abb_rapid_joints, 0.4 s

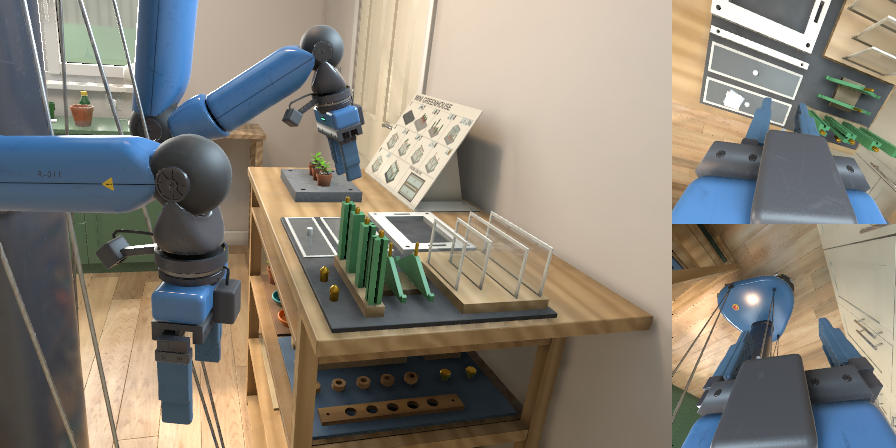R joints 7 -34 131 0 -96 -7, 225 -235 45, 0 0 -100, 0 -100 0, 94. L joints 2 -15 140 -8 -109 21, 365 256 171, 28 14 -95, 45 -89 -1, 36. Torso joints 831. Base. Camera 374 -694 393, -2 94 -33, 100 5 8
T_ROB_R: MoveAbsJ [7.4,-34.3,130.6,-0.1,-96.3,-7.4], vmax, fine, tool0;
T_ROB_R: g_MoveTo 94.0;
T_ROB_L: MoveAbsJ [2.2,-14.8,140.1,-8.1,-108.6,20.6], vmax, fine, tool0;
T_ROB_L: g_MoveTo 35.8;
Set_torso [831.3];
Set_base [0.0,0.0,0.0];

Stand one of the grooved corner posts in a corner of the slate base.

T_ROB_L: MoveAbsJ [-15.8,-15.3,139.3,-11.3,-107.0,29.1], vmax, fine, tool0;
Set_base [0.0,0.1,0.0];
